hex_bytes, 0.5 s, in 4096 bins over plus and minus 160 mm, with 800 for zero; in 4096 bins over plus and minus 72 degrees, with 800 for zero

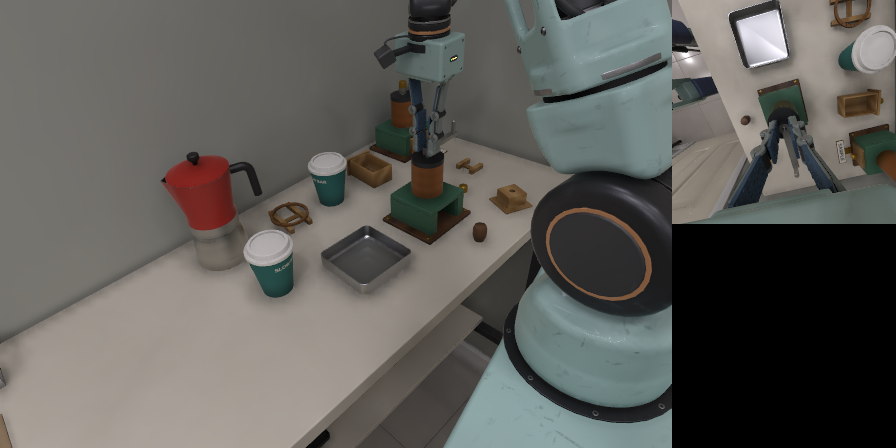R 124 373 729, 0 100 0, -67 0 74, 18. Base. Camera 543, -6 59 80, 99 10 0

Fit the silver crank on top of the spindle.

7FE802828800800800FF5800800800
